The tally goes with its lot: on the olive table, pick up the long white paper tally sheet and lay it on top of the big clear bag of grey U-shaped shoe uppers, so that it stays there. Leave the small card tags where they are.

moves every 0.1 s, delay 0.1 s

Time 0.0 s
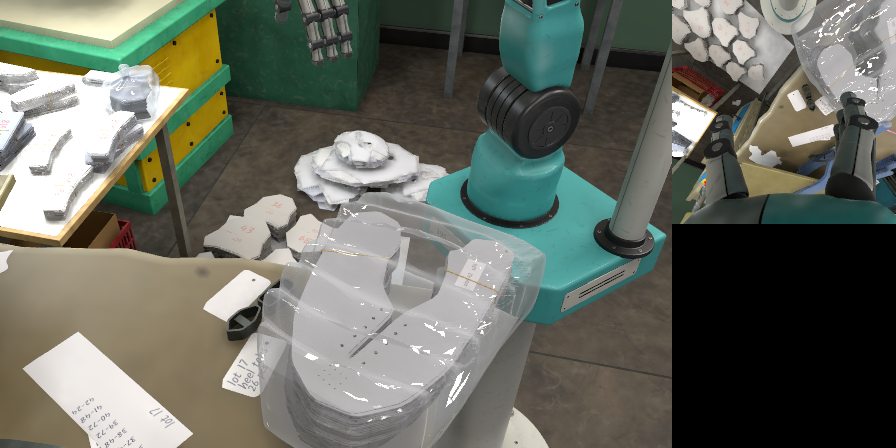C540 R493583438500600500552500414106t500436622i519562623m500562623r481562623

hold
Ri500502499r500502499
Ri500509496r500509496
Ri500512494r500512494
Ri500519488r500519488
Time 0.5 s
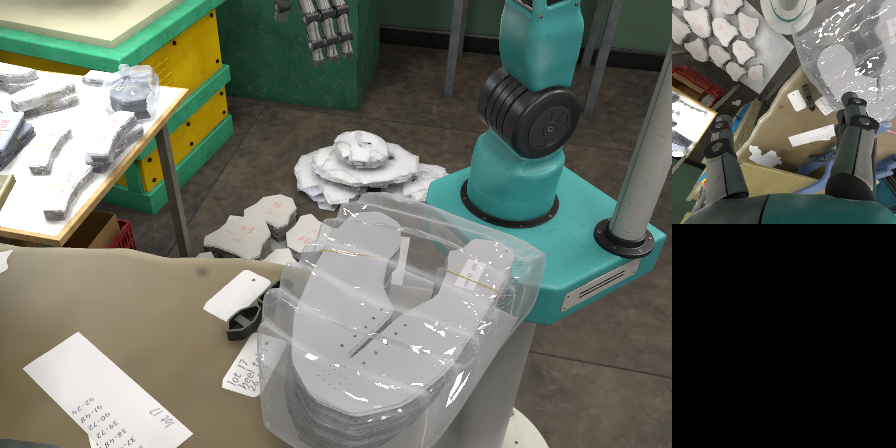C540 R493583438500600500552500414106t500436622i519565622m500562623r481565622

Ri500515490r500515490
Ri500511492r500511492
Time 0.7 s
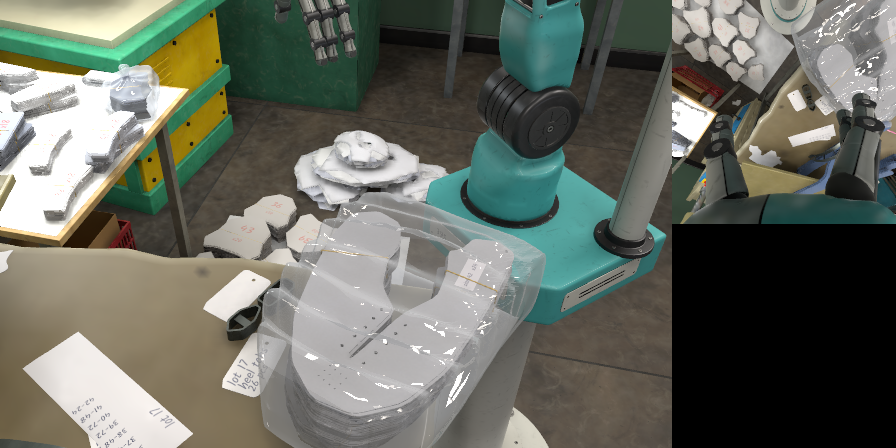C540 R493583438500600500552500414106t500436622i519575617m500562623r481575617

Ri500505495r500505495
hold
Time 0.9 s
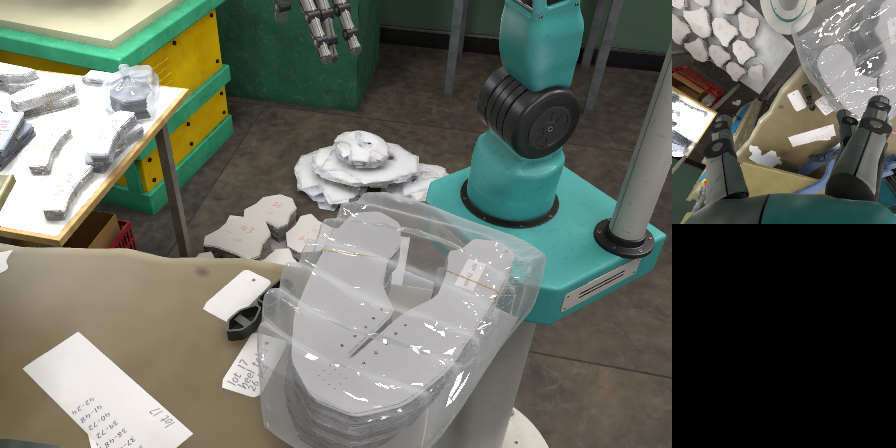C540 R493583438500600500551500414106t500436622i519584611m500562623r481584611

hold
R495504496t500504500m500496500
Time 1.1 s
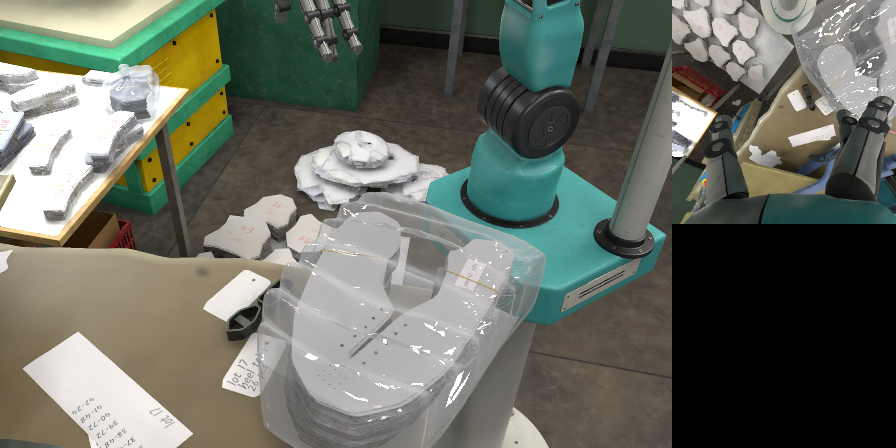C540 R493583438500600500551500414106t500436622i519583611m500562623r481583611

R488511490500499501500t500505500m500495500
R481518485500498501500
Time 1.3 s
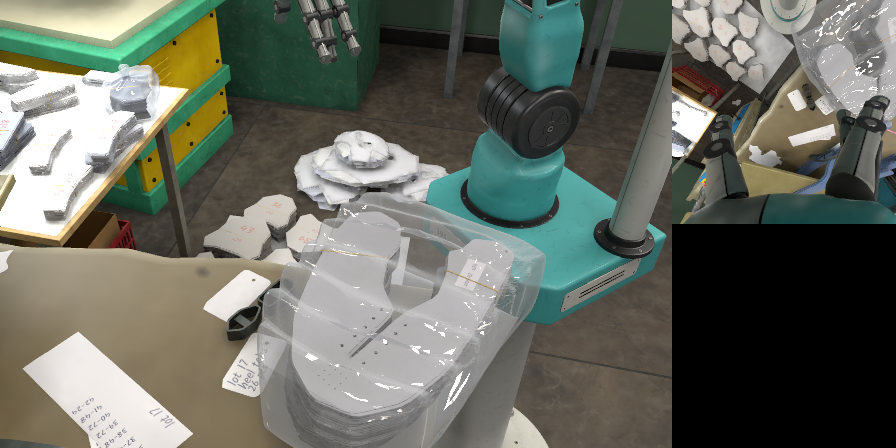C540 R491584436500600500552500414106t500438622i519583612m500560624r481583612

R476523480499497501500t500504500m500496500
R471527477499496502500t500503500m500498500
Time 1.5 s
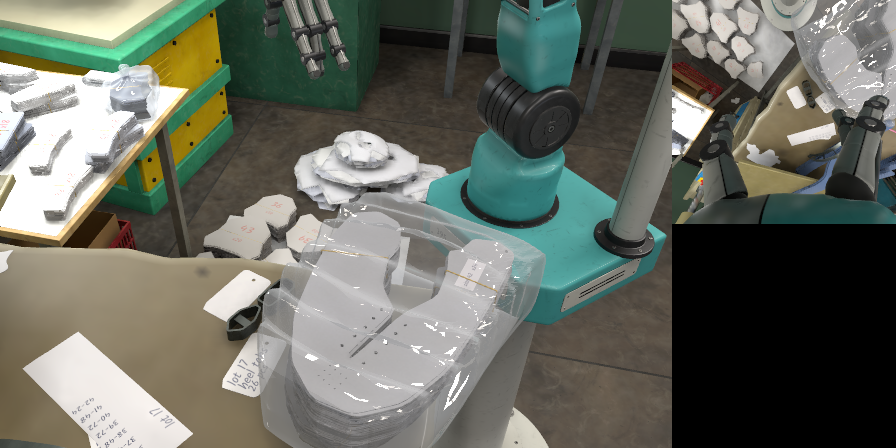C540 R487589433499600500553500415102t500441622i519582612m500557623r481582612

R469529475499495503500t500509502i500503498m500486502r500503498
R469529474499495503500t500500499i500504497m500500499r500504497
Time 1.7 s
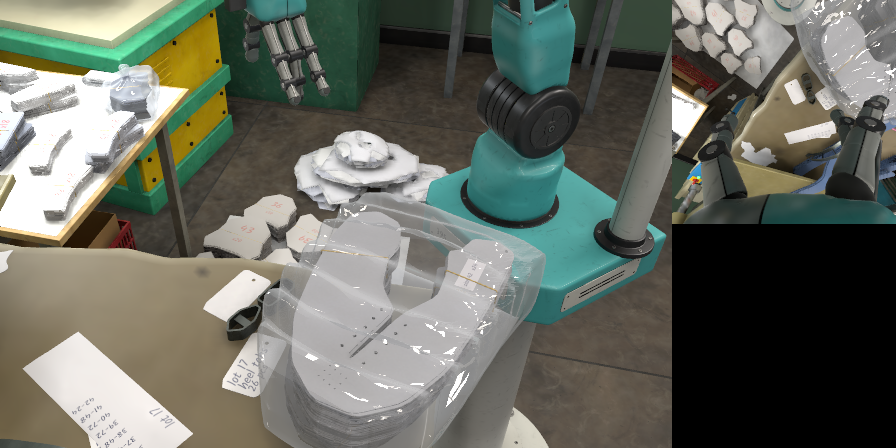C540 R480595427498600499556500417097t500443622i519582612m500555624r481582612

R468530474499494503500t500501500m500498500
R468530474499494504500t500498499m500505499
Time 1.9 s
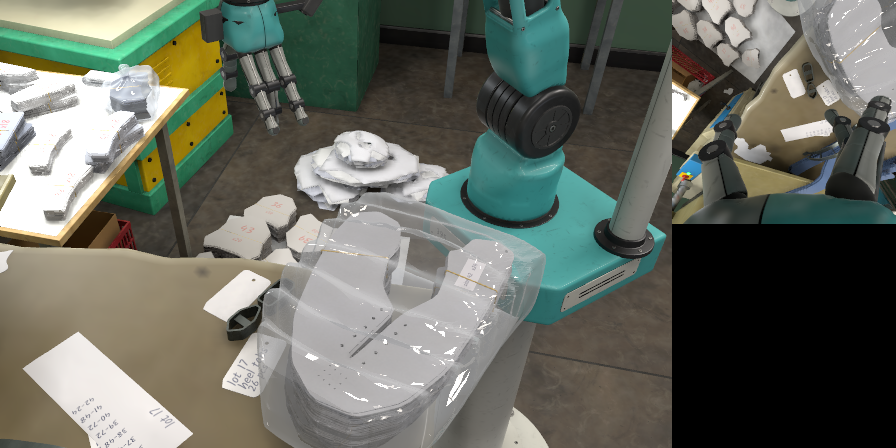C540 R474601421496600498559501419091t500445623i519585610m500551624r481585610

R468530474498494504500
R469530475498494504500
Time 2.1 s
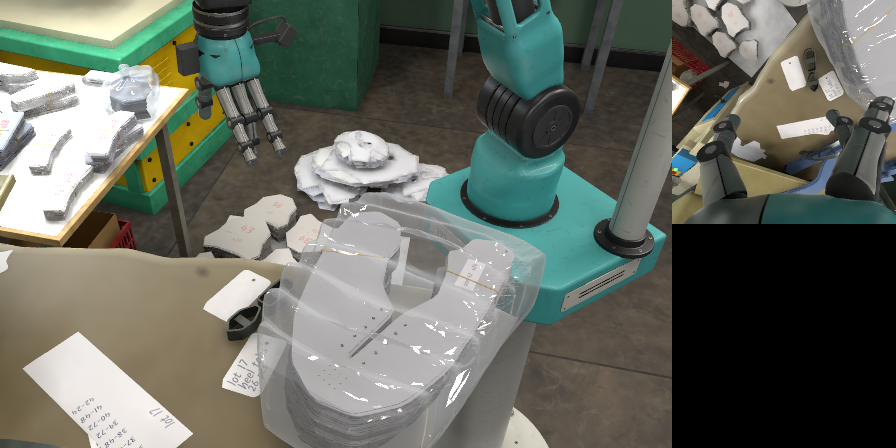C540 R468607416494600497562502422093t500444622i519585610m500552624r481585610

R469531475499493504500
R468531474499493504500
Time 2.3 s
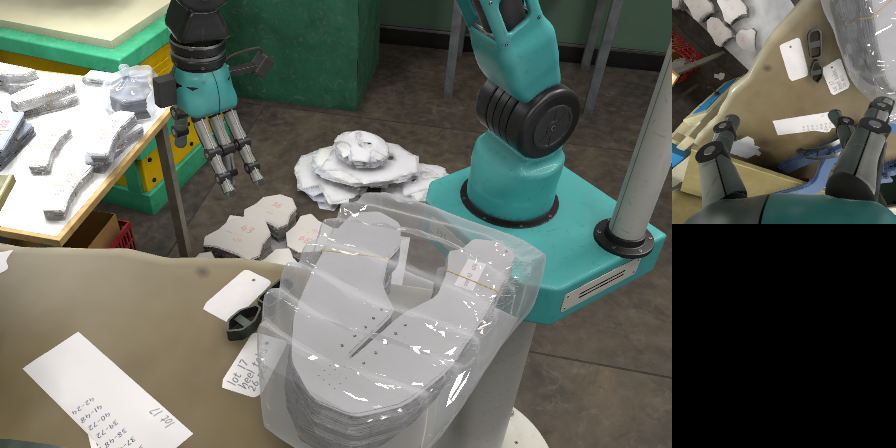C540 R460615409491599495567503426095t500444622i519585610m500554624r481585610

R469531475499494503500
R470532475499495503500
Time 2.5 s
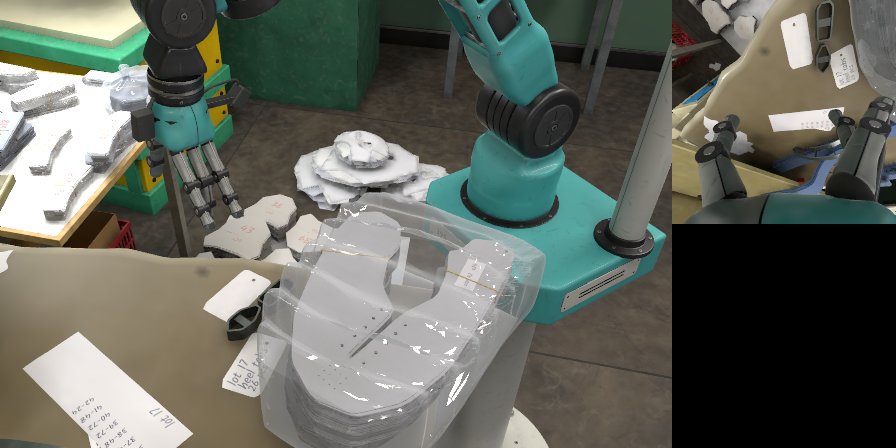C540 R454620405489599494570504428095t500444622i519585610m500554624r481585610

R470533475499495503500
R470533476498496503500
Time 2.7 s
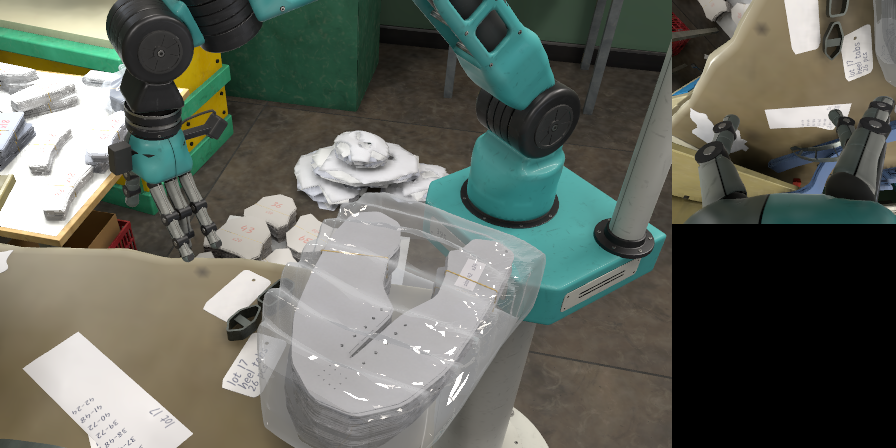C540 R448627399487599493572504431095t500444622i519585610m500554624r481585610

R470534476497497502500
R471533477497498500500
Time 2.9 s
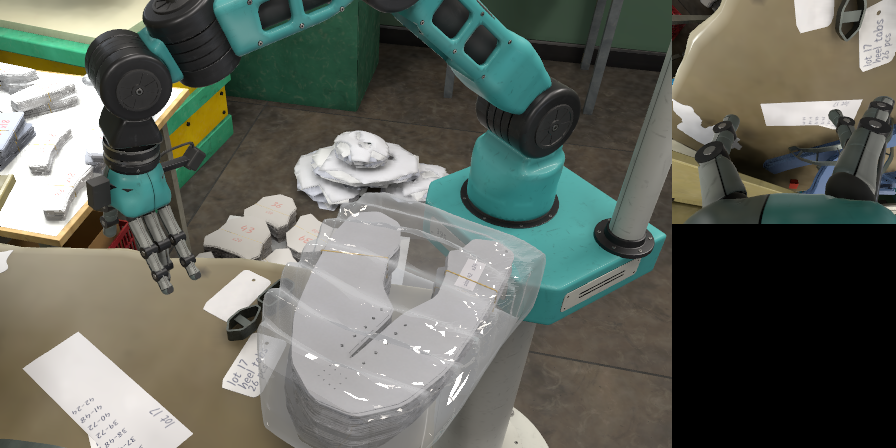C540 R441635393486599492574505433095t500444622i519585610m500554624r481585610

R471535477497499499500
R474533480497499499500
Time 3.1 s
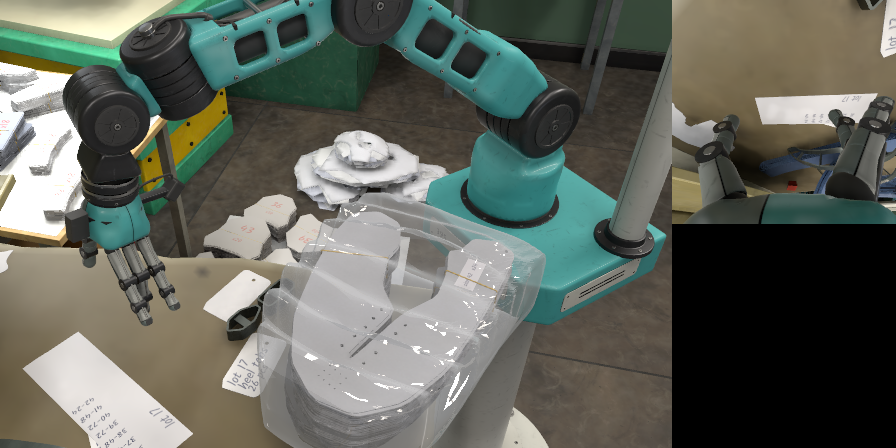C540 R435642388486598489576503435095t500444622i519585610m500554624r481585610

R479528484
R484522488498500500500
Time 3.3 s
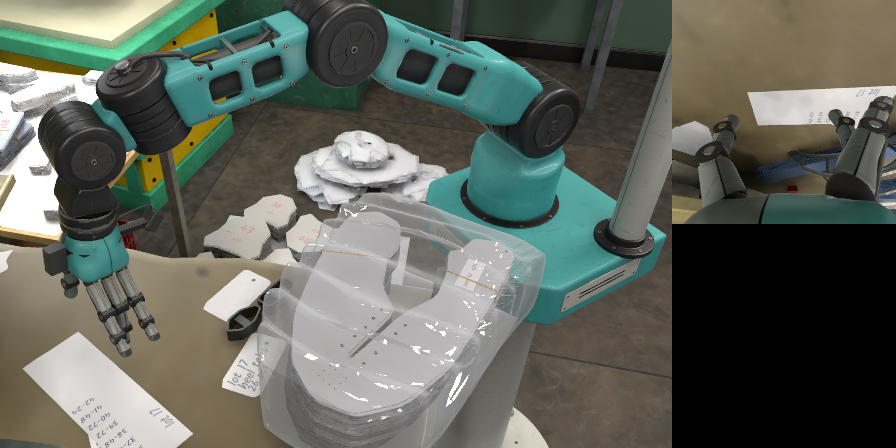C540 R429650383488598487576501435095t500444622i519585610m500554624r481585610

R489516490
R493509495499500500500
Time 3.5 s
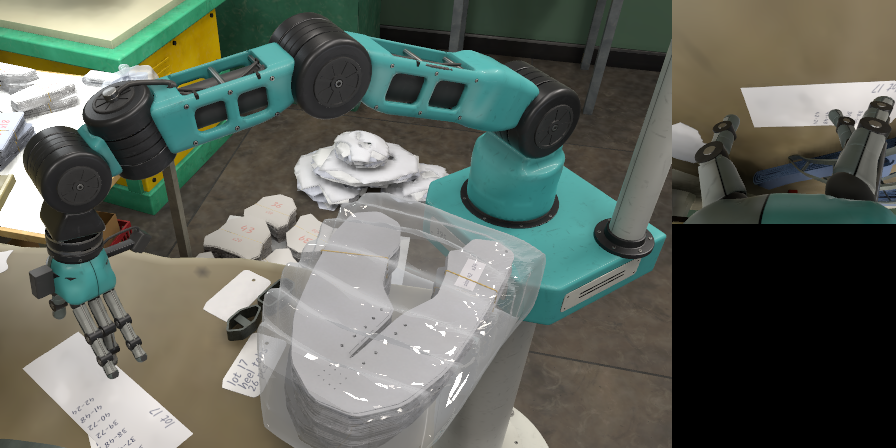C540 R425655380488598486576500435095t500444622i519585610m500554624r481585610

R498504498
hold
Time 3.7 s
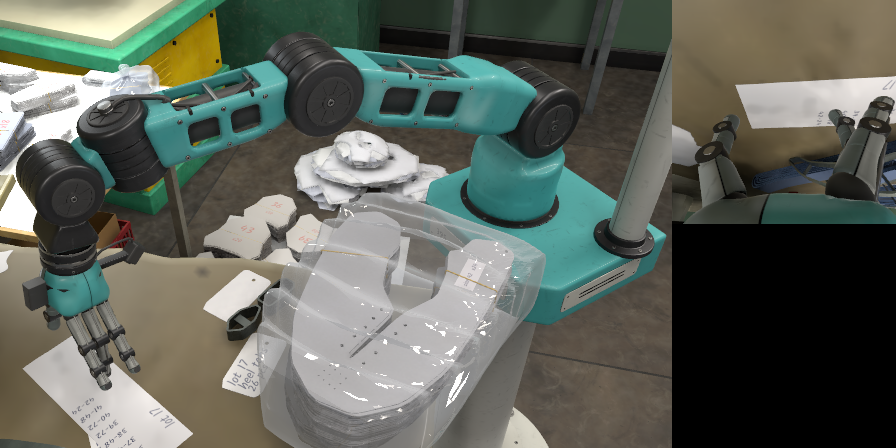C540 R424657378488598486576500435095t500444622i519585610m500554624r481585610

hold
hold
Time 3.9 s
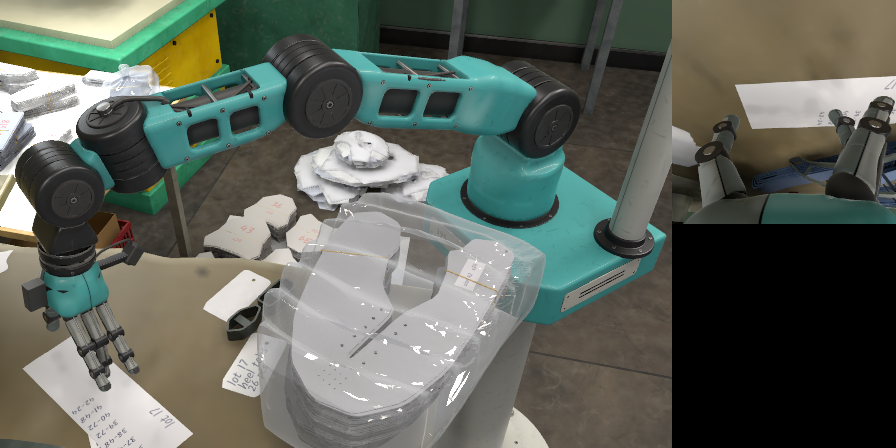C540 R424657378488598485576500435095t500444622i519585610m500554624r481585610

R500501499
R500503498
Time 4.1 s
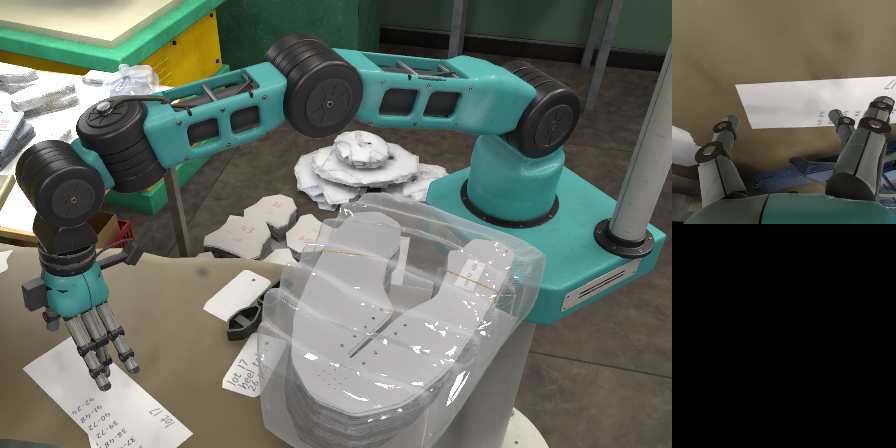C540 R424657378488598485576500435095t500444622i519585610m500554624r481585610

R500504497499500501500
R500504497
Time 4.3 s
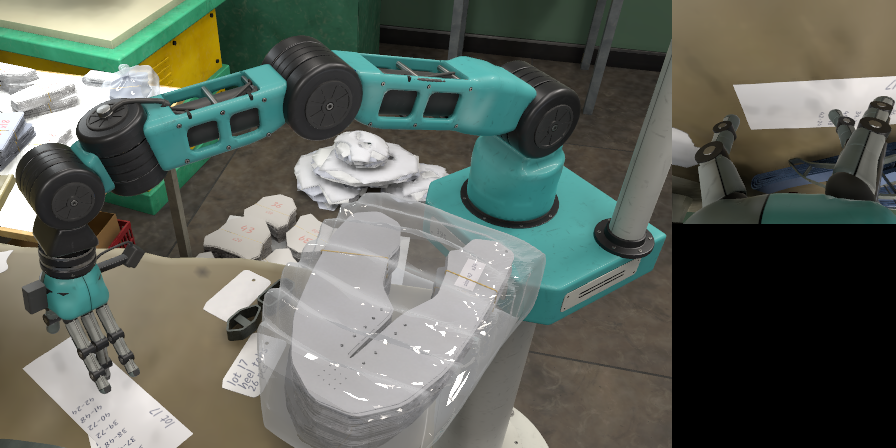C540 R424658378487598485576500435095t500444622i519585610m500554624r481585610

R501503497499501501500
R500504497
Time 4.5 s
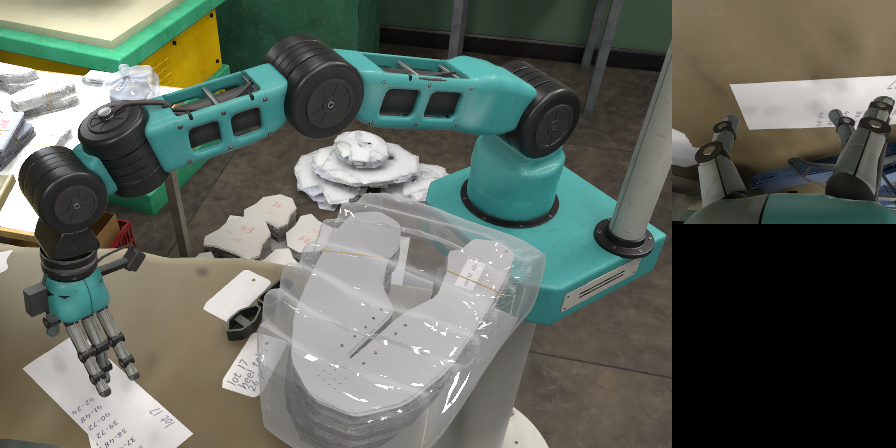C540 R424659377487598484576500435095t500444622i519585610m500554624r481585610

R500504497
R500505497499500501500
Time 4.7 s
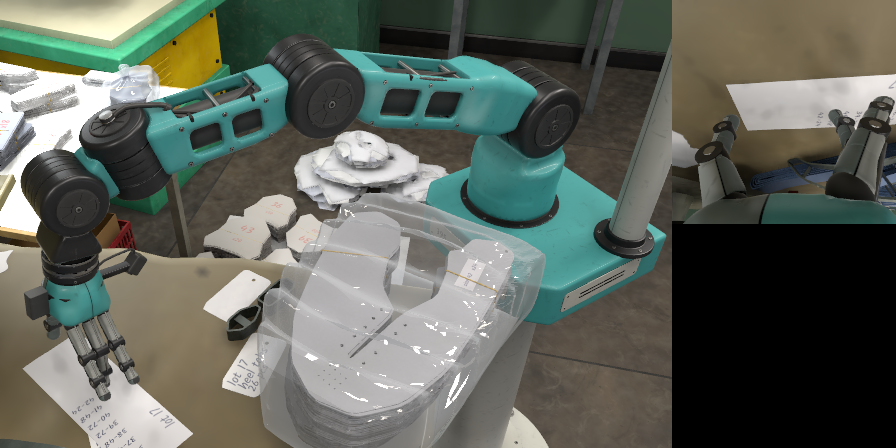C540 R424660376486598484576500435095t500444622i519585610m500554624r481585610

R500503497
R500503498
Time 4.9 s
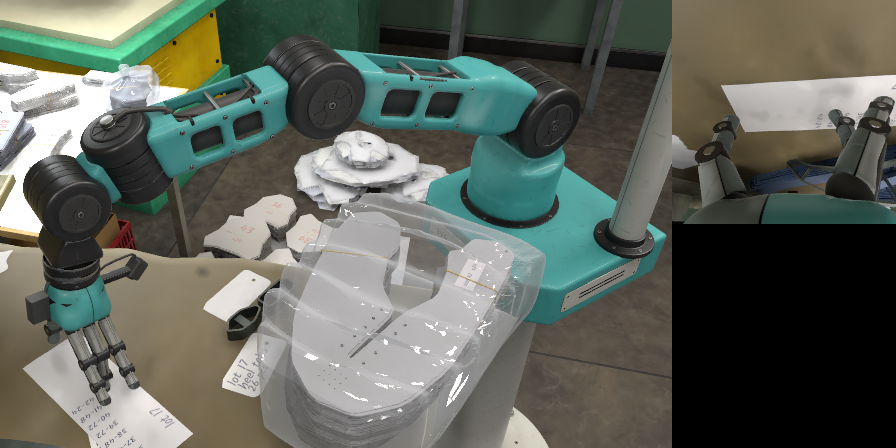C540 R424661376486597483576500435095t500444622i519585610m500554624r481585610

R501505498500501500500
R500505499
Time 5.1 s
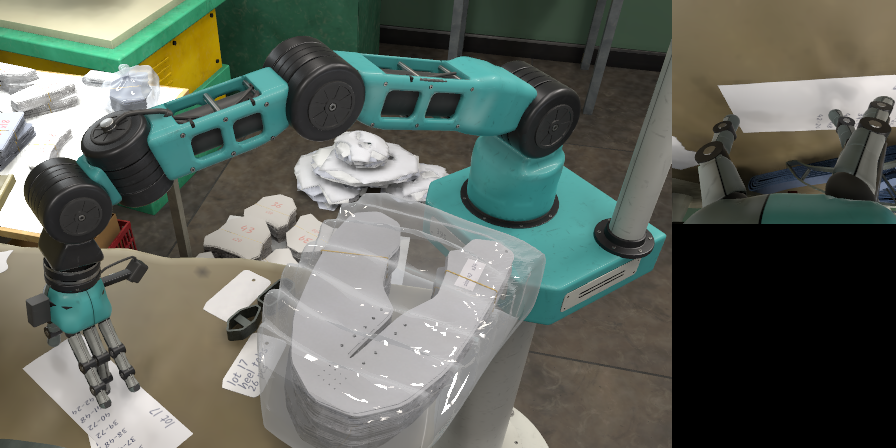C540 R424662375486597483575500434095t500444622i519585610m500554624r481585610

R500505500
R500506501
